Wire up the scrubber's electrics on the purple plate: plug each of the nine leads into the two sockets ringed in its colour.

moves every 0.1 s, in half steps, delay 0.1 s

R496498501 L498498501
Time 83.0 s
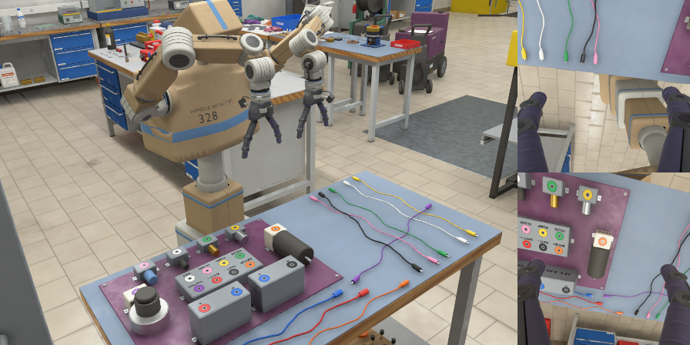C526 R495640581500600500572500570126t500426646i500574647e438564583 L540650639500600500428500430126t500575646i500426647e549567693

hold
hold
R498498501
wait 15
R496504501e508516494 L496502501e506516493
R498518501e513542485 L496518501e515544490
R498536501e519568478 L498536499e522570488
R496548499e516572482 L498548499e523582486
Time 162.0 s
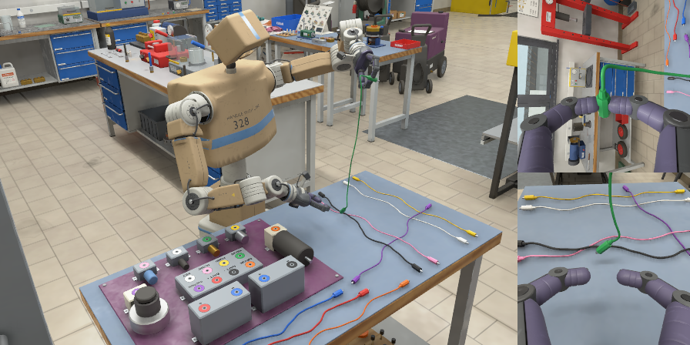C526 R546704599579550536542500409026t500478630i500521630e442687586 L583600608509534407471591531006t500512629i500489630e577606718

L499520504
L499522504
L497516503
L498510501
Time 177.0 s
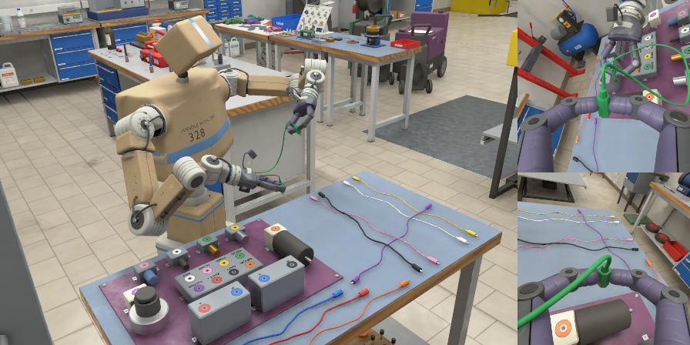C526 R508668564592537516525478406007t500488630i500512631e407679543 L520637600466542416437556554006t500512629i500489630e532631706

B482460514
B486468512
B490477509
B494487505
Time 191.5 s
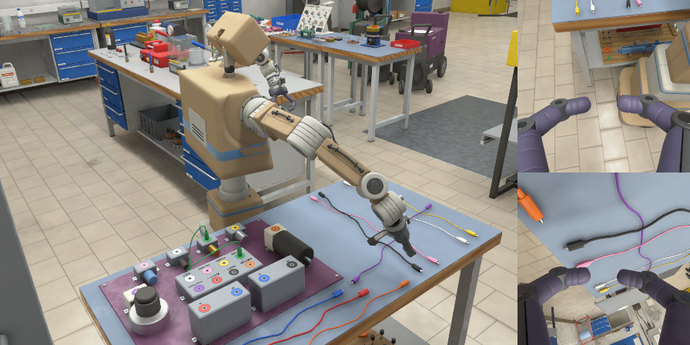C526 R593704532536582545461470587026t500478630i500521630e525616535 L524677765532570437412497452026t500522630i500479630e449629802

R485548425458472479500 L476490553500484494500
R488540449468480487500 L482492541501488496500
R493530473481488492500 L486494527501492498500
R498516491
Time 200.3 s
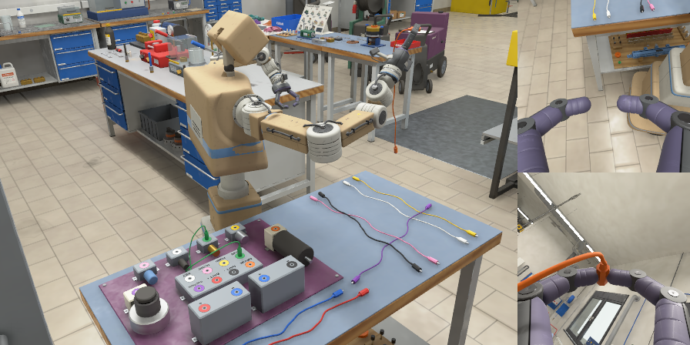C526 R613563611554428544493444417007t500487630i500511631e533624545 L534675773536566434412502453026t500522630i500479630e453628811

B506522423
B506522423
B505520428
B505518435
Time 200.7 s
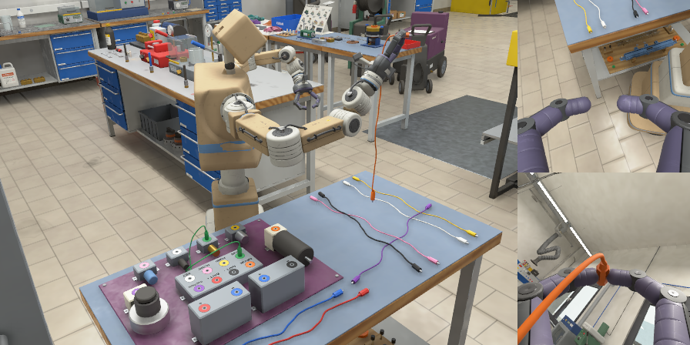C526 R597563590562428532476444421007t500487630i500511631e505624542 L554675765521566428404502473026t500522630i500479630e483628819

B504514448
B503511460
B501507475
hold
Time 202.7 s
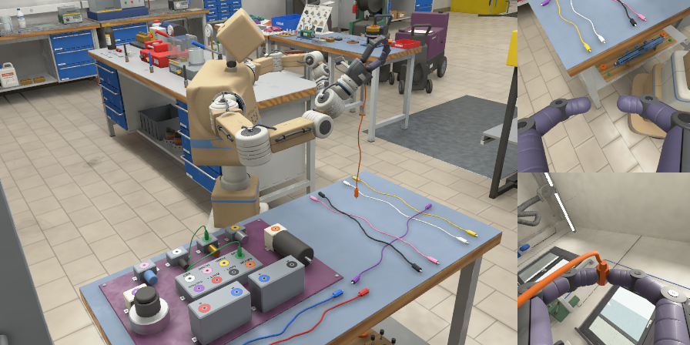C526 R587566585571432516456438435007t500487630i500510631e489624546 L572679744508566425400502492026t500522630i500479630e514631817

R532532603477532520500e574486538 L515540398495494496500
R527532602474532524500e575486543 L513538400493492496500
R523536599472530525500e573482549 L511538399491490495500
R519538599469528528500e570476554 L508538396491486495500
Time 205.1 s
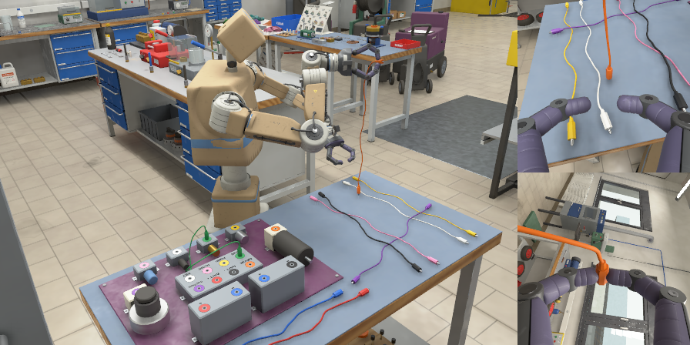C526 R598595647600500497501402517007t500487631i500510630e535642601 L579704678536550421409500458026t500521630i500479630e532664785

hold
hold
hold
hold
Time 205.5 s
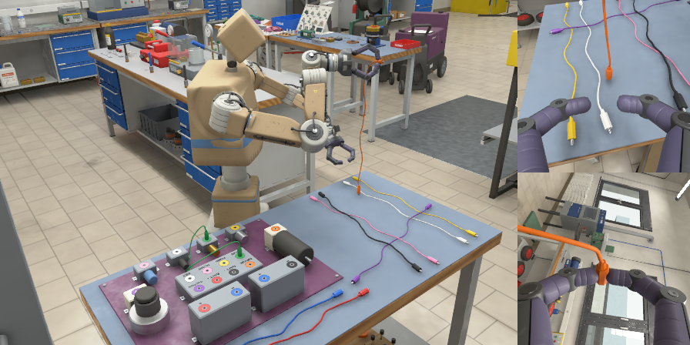C526 R598595647600500497501402517007t500487631i500510630e535642601 L579704678536550421409500458026t500521630i500479630e532664785

hold
hold
L503510484500502500500
L509522469498504499500
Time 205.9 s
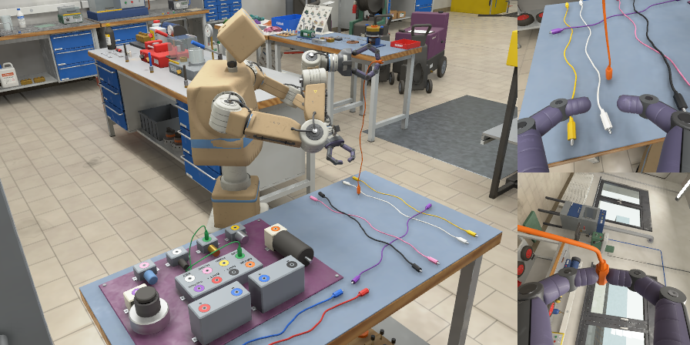C526 R598595647600500497501402517007t500487631i500510630e535642601 L579704678536550421409500458026t500521630i500479630e532664785

Rt500523481 L515538450495510496500
L520548437493514496500
L523552428493516496500
L523548428493514496500
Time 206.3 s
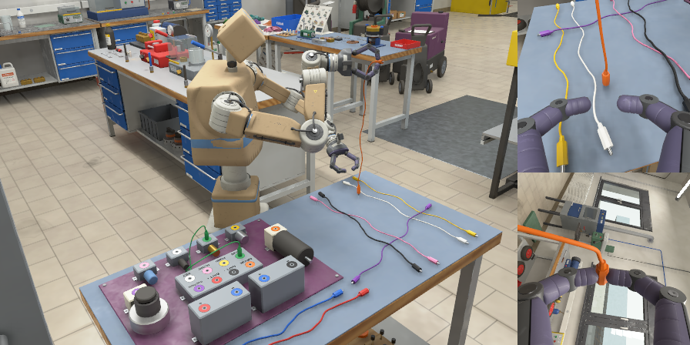C526 R598595647600500497501402517007t500487631i500510630e535642601 L582711669532547418407500464026t500521630i500479630e533668775

L519540435497508497500
L516530446
L511518464
L505510476
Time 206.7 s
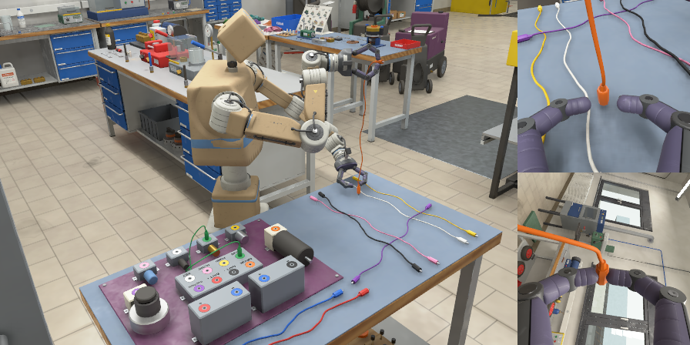C526 R598595647600500497501402517007t500487631i500510630e535642601 L587720655527544414404501471026t500521630i500479630e535671758

L501504490
L499500498500500500500
hold
hold
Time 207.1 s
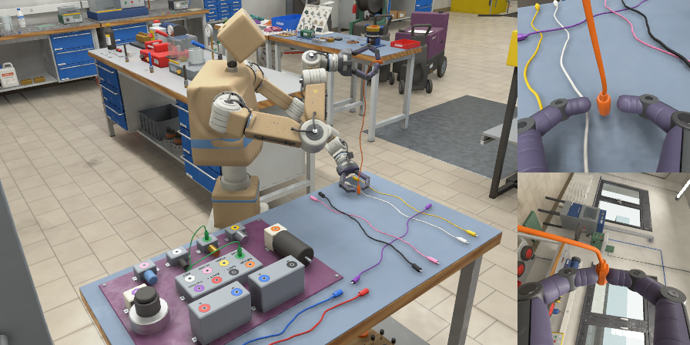C526 R598595647600500497501402517007t500487631i500510630e535642601 L588722652527544414404501470026t500521630i500479630e535671753

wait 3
L498496501
hold
hold
Lt500496500i500504500
hold
Lt500496500i500504500
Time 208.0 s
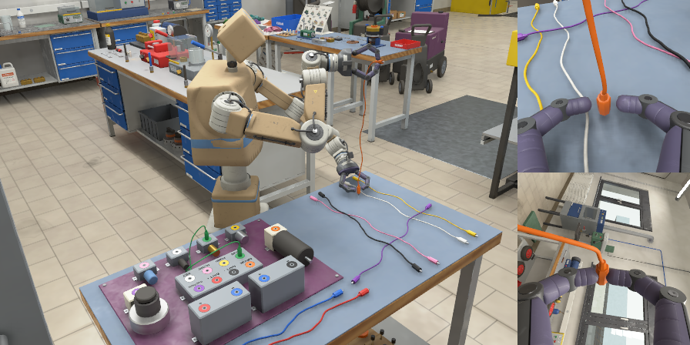C526 R598595647600500497501402517007t500487631i500510630e535642601 L588722652527544414404501471022t500520630i500481630e535671753

Lt500497500i500504500
Lt500497500i500504500
Lt500497500i500504500
Lt500497500i500504500
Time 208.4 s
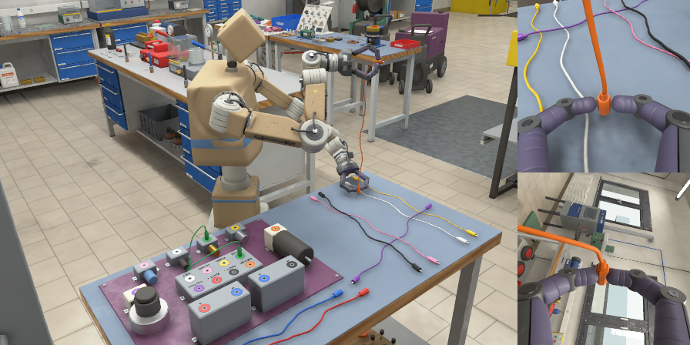C526 R598595647600500497501402517007t500487631i500510630e535642601 L588722652527544414404501471013t500516630i500486630e535671753

Lt500497500i500504500
Lt500497498i500507497
Lt500489492i500518487
Lt500482486i500528477
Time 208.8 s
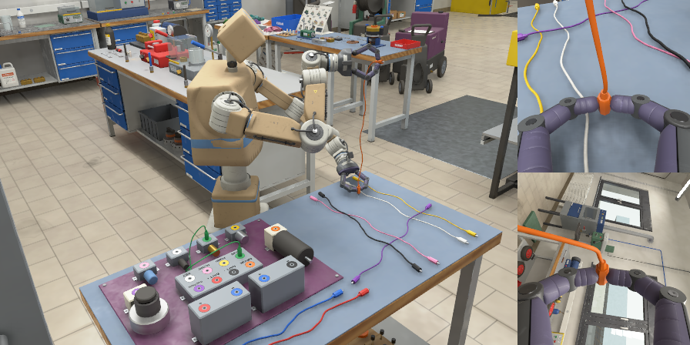C526 R598595647600500497501402517007t500487631i500510630e535642601 L588722652527544414404501471009t500514630i500488630e535671753

Lt500480485i500529475
R500500494504502501500 L498492501t500479484i500531474
R503506482509504505500 L496484499t500479485
R511520462516510511500 L497472497t500482487i500528479e512484503
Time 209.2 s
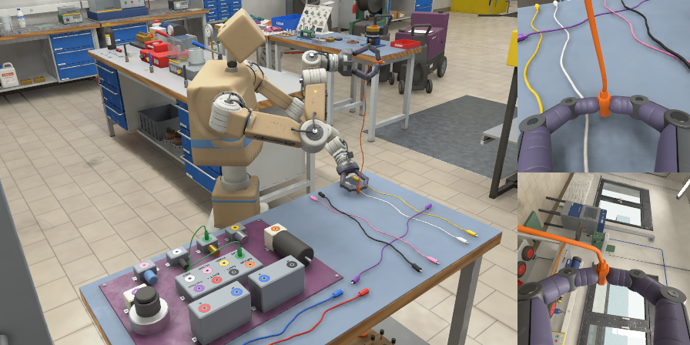C526 R598595646600501496502401516007t500487631i500510630e535642601 L588721652527544414404501470007t500512629i500489629e535671754

R520534437525516520500 L498458493500502500500t500485490i500524483
R527544416533520522500 L498450491t500488493i500519488
R525550407534520520500 L496448491502502501500t500489493i500517489
R522552402532520518500 L495448488502504501500
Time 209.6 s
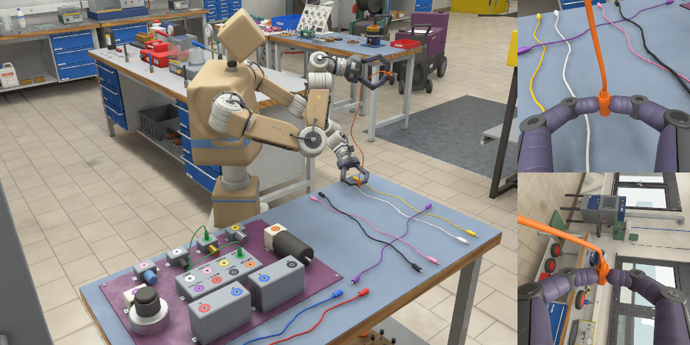C526 R603603632598516487515401496007t500487631i500510630e533647601 L587714651526544414404501471007t500512629i500489630e537667755

R520554397533522514500 L494448484502504499500
R516554396532522511500 L491450481503504497500i500518488
R510556395529522508500 L489450480503504497500
R507560398528522504500 L490448478503504497500t500488492i500520487
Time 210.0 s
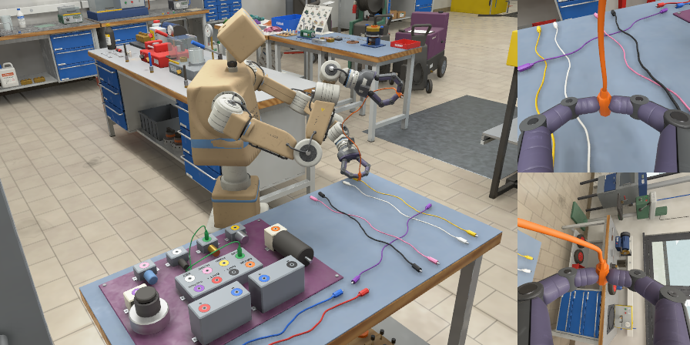C526 R608615611593529479523407471007t500487631i500510630e530654597 L587704647524546415404502474007t500513629i500489630e540663755

R503564399529522502500 L488444478503504497500t500487492i500520486
R498570408529522500500 L485436475501504496500i500521486e517466486
R493580419527520500500 L481424473500504494500t500486491i500522485e518462487
R489586438528518498500 L480418475500502494500i500522484e517462486
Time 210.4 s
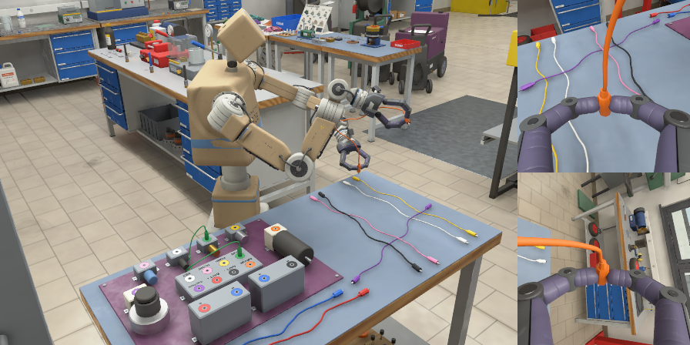C526 R608630590589536472518416450007t500487631i500510630e523664592 L584693642523547415403505476007t500512629i500489630e543658753

R487588461528514498500 L478412477498502493500e514464487
R487574480523510499500 L480424482497502495500
R492550493515508500500i500467467 L485444487497502495500
R496524501506504500500 L492468493
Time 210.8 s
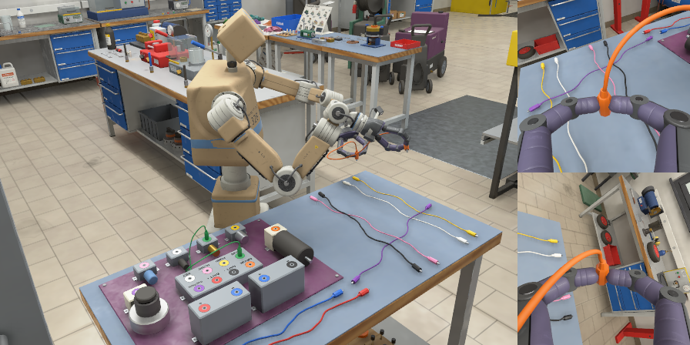C526 R606647582587540471513426434007t500487631i500510630e513675590 L581677637524545414403509477007t500512629i500489630e546651751

Rt500526479i500465467 L494486498
hold
R497496503500500500500
hold
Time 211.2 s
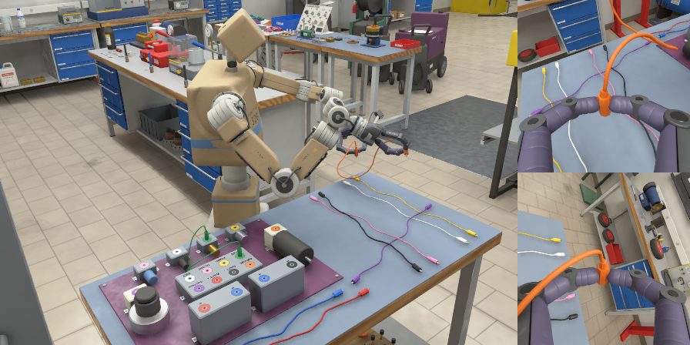C526 R606649582587541471512427433007t500487631i500511631e511676589 L580674636524544414403510478007t500512629i500489630e546649750

hold
hold
R498496506
hold
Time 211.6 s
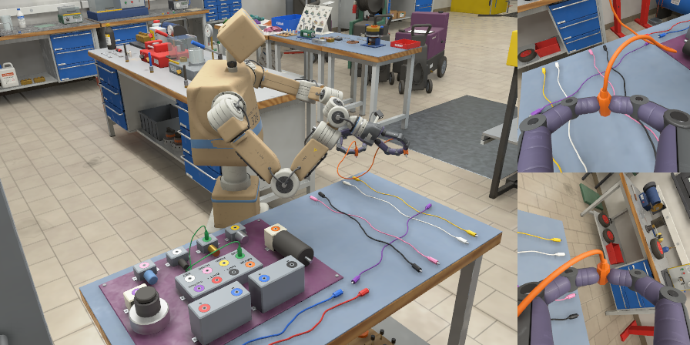C526 R606649582587541471512427432007t500488631i500511631e511676589 L580674636524544414403510478007t500512629i500489630e546649750

hold
hold
hold
R499496504 B500500497
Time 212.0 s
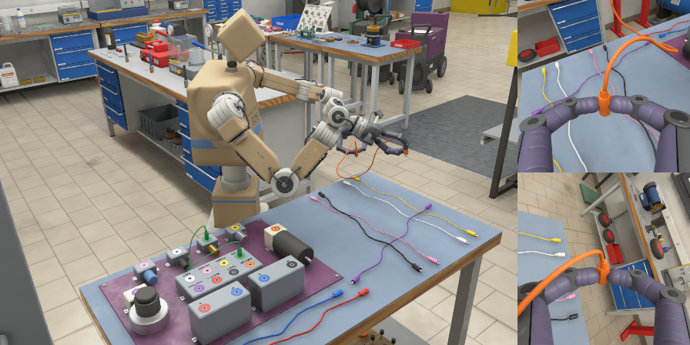C526 R606649582587541471512427432007t500488631i500511631e511676589 L580675636524544414403510478007t500512629i500489630e546649750

B499499490
B498498478
B497496464
B497495451
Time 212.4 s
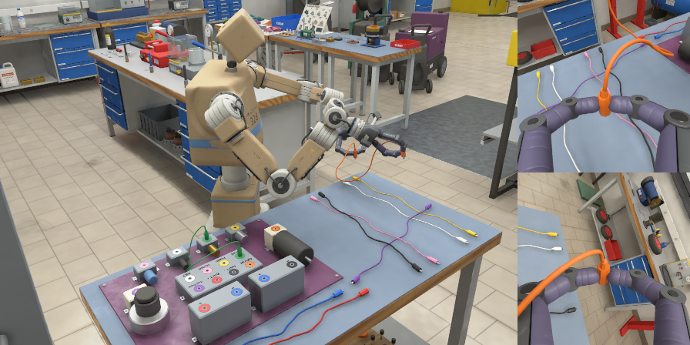C526 R601649577585541467509427432007t500488631i500511631e508676587 L578674631521544413402510482007t500512629i500489630e548649747

B496494442
B495494432
B494493427
B494492421
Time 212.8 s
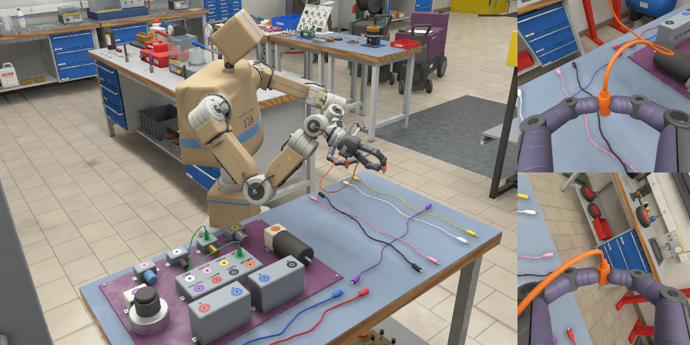C526 R579649552578541453497427431007t500488631i500511631e490676580 L565675610505544410400510499007t500512629i500489630e555649731

B494492419
B494492418
B494493422
B494493427
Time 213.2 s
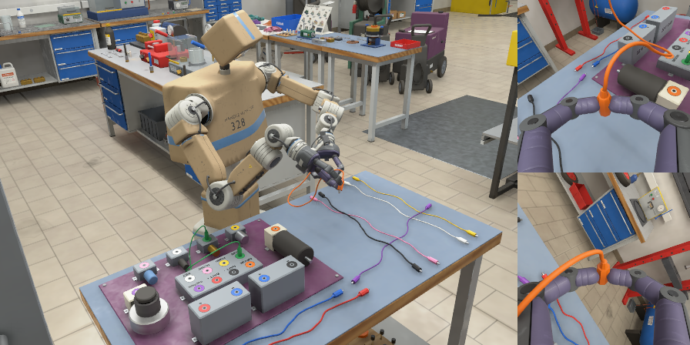C526 R542649527566541437481427434007t500488631i500511631e463676574 L542675587485544412403510522007t500512629i500489630e560649707

B495493433
B496494440
B496495452
B497496464
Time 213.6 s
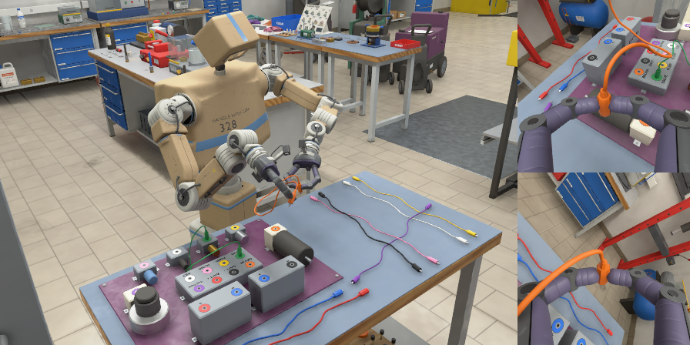C526 R510649513553541426470427438007t500488631i500511631e439676574 L520675572469544416408510539007t500512629i500489630e560649686

B498498477
B499499489
hold
hold
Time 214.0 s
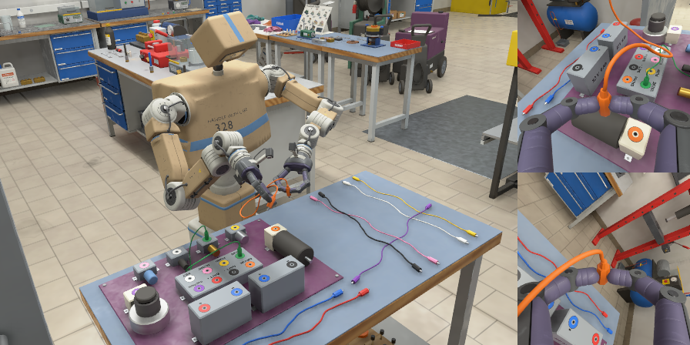C526 R499649510549541423466427440007t500488631i500511631e430676575 L513674568464544418411510544007t500512629i500489630e559649678

hold
hold
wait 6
Re504492493
R498498506e504492493 L499498504
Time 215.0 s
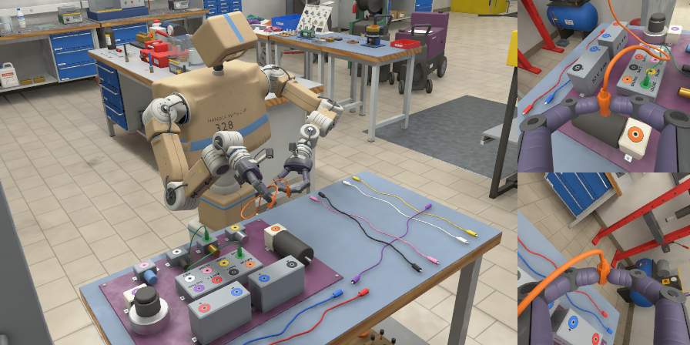C526 R499649510549541423466427440007t500488631i500511631e430676575 L513674568464544418411510544007t500512629i500489630e559649678

R497510512504500495500e496500499 L495500503501500498500
R492528521507502490500e483516509 L489506501501500496500
R486552533511502482500e463538527 L483514501502498494500
R481574542517502476500e447550539 L481520501502496494500
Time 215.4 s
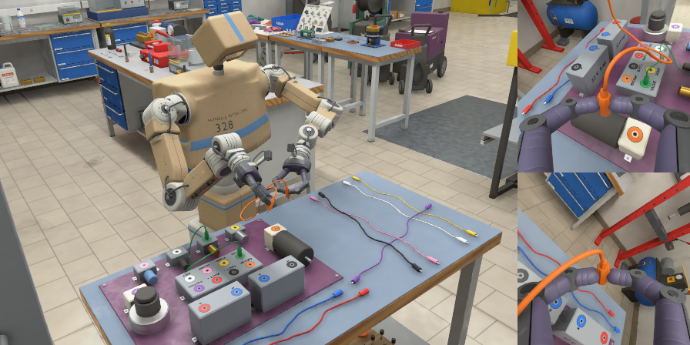C526 R498653513549541423462431439007t500488631i500511631e428677576 L512676568465545418411511544007t500512629i500489630e558649677

R478586546523504471500e444552550 L482520497501492498500
R475606551531504465500e444558569 L485522495501488502500
R477608551533502464500 L484526499502486507500e476534495
R477594543531500465500e486554606 L480528503504486507500e471546500
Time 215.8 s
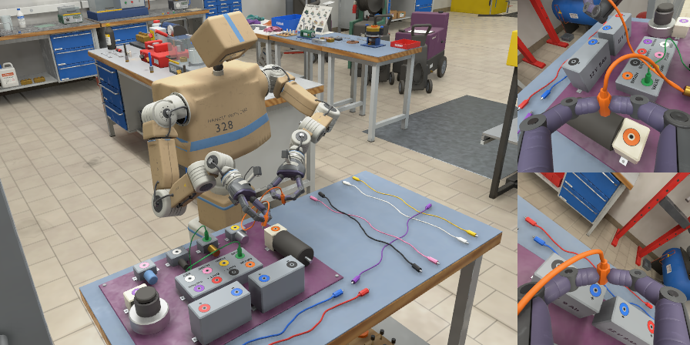C526 R494672521556542429448451430007t500488631i500511631e416688586 L508681567470547417408511539007t500512629i500489630e555652675

R476592541535498465500e500540600 L483528501504486509500e464552502
R477586537537494465500e496524570 L487530500504484509500e466546503
R477584535539494472500 L484538504506486508500e472538504
R476578531535496479500 L482546511507490506500i500523483e476530503
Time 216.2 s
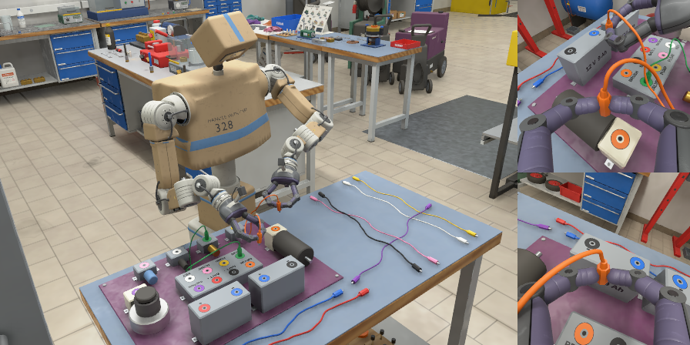C526 R489691529568544441441484421007t500488631i500511631e414696605 L505688567476547415404504529007t500512629i500489630e549662676

R479554521524498490500 L482538513505494504500
R483534514512498495500 L486528513
R491514508504498499500 L491512508
R497502503
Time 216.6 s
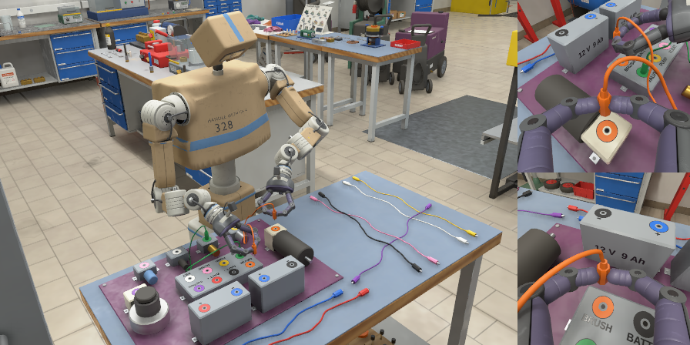C526 R486702533572546449442500419007t500488631i500511631e409698610 L502695568478550416403501526007t500512629i500489630e545667677

hold
L501498504
hold
hold
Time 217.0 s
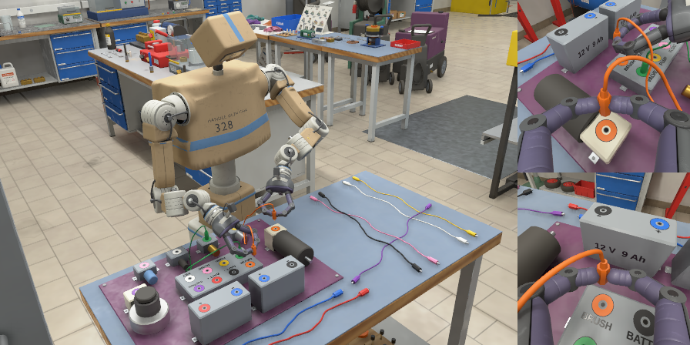C526 R485702533572547449442501418007t500488631i500511631e409697610 L502696568478550416403501526007t500512629i500489630e545667677

hold
R499496502
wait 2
R499496504
R494502507 L500504506495500503500
R487512509498500501500 L501514511490500505500
R485524510 L502524515482500505500
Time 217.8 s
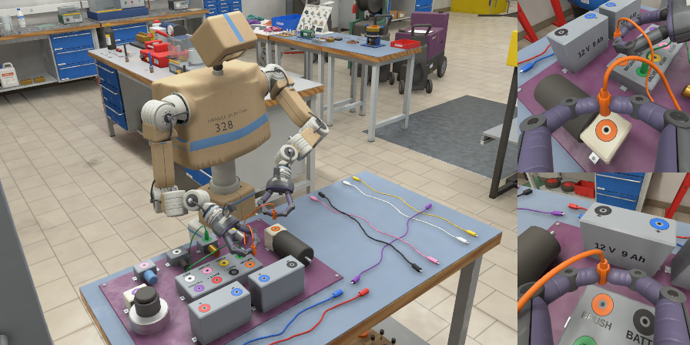C526 R485702533572547449442500418007t500488631i500511631e408697610 L502696569477549416403500526007t500512629i500489630e545668678

R483530509497500503500 L502528513477500506500
R488528507 L503528511484500504500t500485491i500524481
R494520505 L502524507t500484489i500526479
R499516504 L501516502498500501500t500483489i500527478
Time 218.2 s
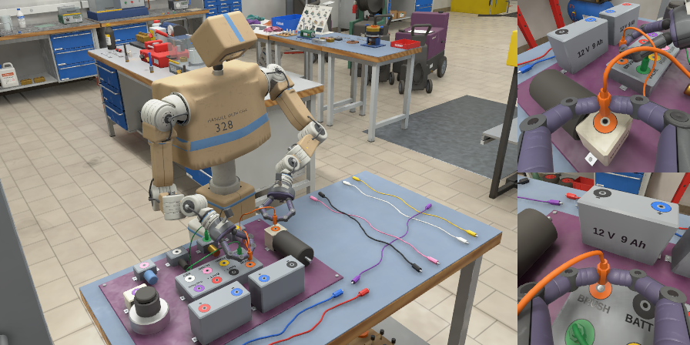C526 R482708535572547449443498418007t500488631i500511631e406698615 L502702571476538411403500526007t500512629i500489630e545675685

R499512504 L499514502
R499506502 L499508504
Rt500526478i500464465 L499508504t500482488i500529476
L499510502t500480485i500531472
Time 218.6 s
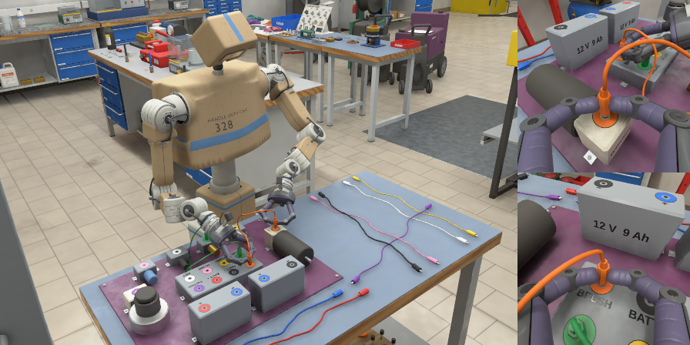C526 R482711535572547449443498418007t500487631i500511631e406698617 L502704571476536410403499526007t500512629i500489630e543676685

R499500502 L499512502t500478483i500533468
L499514504
L499514504
L501518504
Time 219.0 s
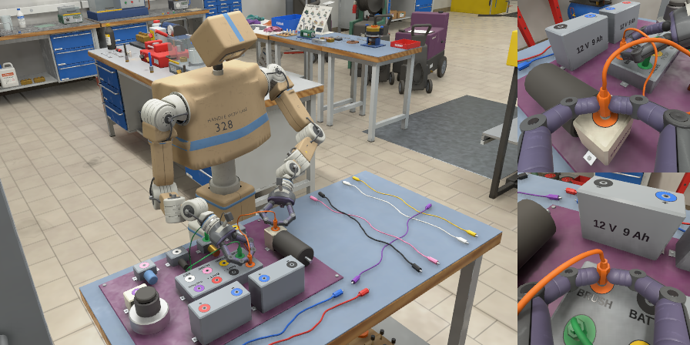C526 R482711535572547449442498418007t500488631i500511632e406698617 L502705570475536410403499526006t500512629i500489630e543677685

L501520504
L500522506
L500524506t500478482i500533471
Le501500498
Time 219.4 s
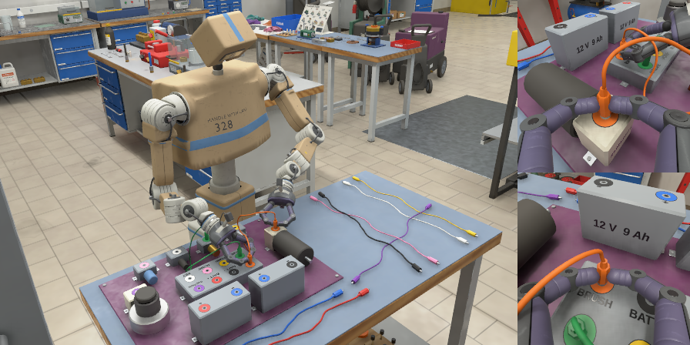C526 R482711535572547449442498418007t500488631i500511632e406698617 L502706570475536410403499526006t500512629i500489630e543677685

hold
hold
hold
Rt500523481i500466469 L499512504502500499500
Rt500514490i500478484 L499508504
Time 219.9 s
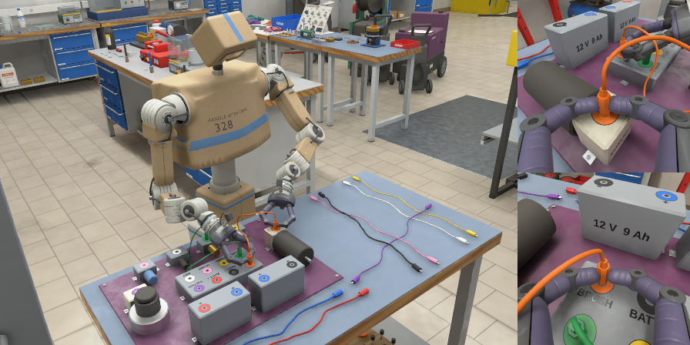C526 R482711535572547449442498418007t500488631i500511632e406699617 L502706570475535410403499526006t500512629i500489630e543677685

R499498502t500501498i500497496 L499504502502500501500
Rt500496500i500505499 L499502502
R502498501t500496499i500506499 L499500502499500502500
R504498499t500496499i500507500
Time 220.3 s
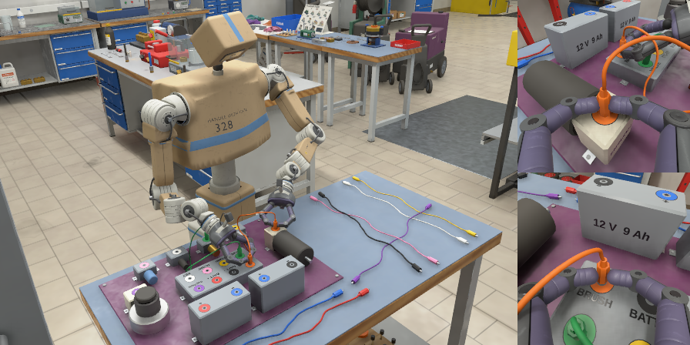C526 R482712535571548449442498418010t500486630i500512630e406699617 L502706570475536410403499526006t500512629i500489630e543677685

R507498498i500503500
R506498500
Rt500500501
R502496501t500501501
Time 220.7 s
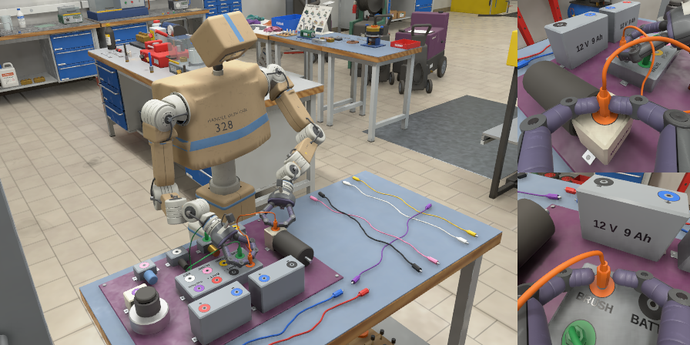C526 R483712534571547449443498418018t500483629i500517630e407699617 L502706570475535410403499526006t500512629i500489630e543677685

hold
R499496502
hold
Rt500505500i500495500
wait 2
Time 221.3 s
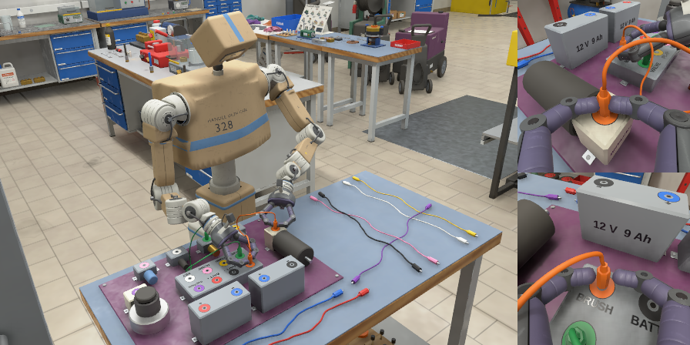C526 R483712534571547449442498418015t500485630i500516630e407699617 L502706570475535410403499526006t500512629i500489630e543677685

Rt500499499i500499500
Rt500509494i500485491
Rt500518487i500473480
Rt500524481i500467469
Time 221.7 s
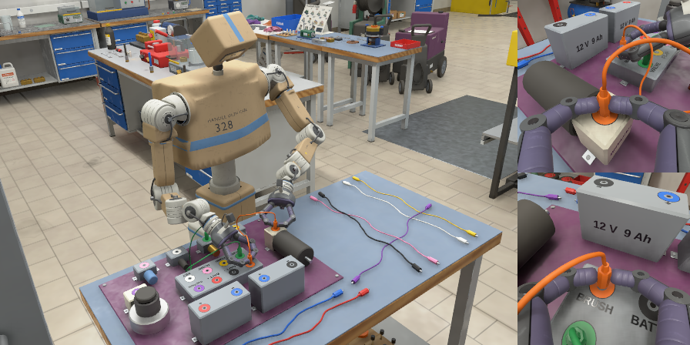C526 R483712534571547449442498418009t500487630i500512630e407699617 L502706570475535410403499526006t500512629i500489630e543677685

R499498502i500467471
R499502502
R498504501t500522483
R497506503
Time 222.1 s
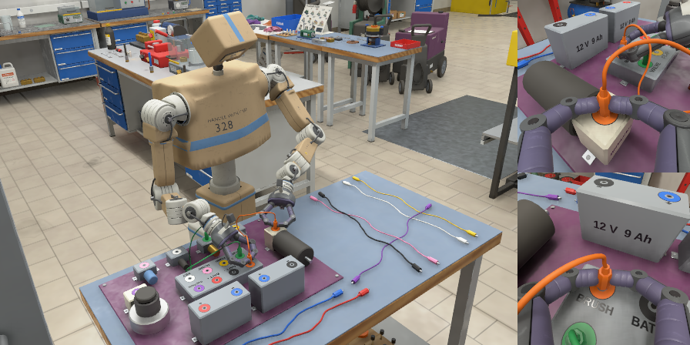C526 R484712534572547448442498418006t500489628i500511629e407699617 L502706570475535410403499526006t500512629i500489630e543677685

R497510503
R497512503
R497512503
R497512503
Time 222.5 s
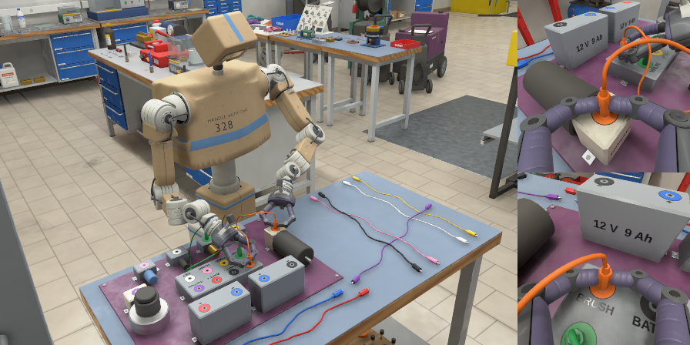C526 R484713534572547448442498418006t500489628i500511629e407699617 L502706570475535410403499526006t500512629i500489630e543677685

R497514503
R497514503
hold
hold
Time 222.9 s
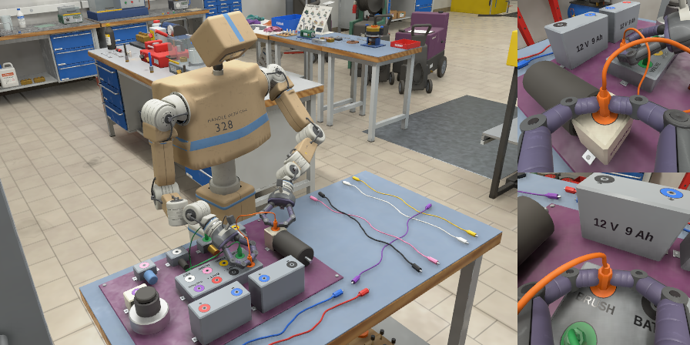C526 R484714534572546448442498418006t500489628i500512629e407699618 L502706570475535410403499526006t500512629i500489630e543677685

R498510501i500467472 Lt500482487i500527479
R498508501t500515489i500474481 Lt500494496i500511494
R498504501500500500500t500501498i500493495 Lt500501500i500500501
R499502504t500491501i500508501 L499500502t500503500i500497500
R496500505t500489502i500511502 L502494507502502499500t500505500i500495500
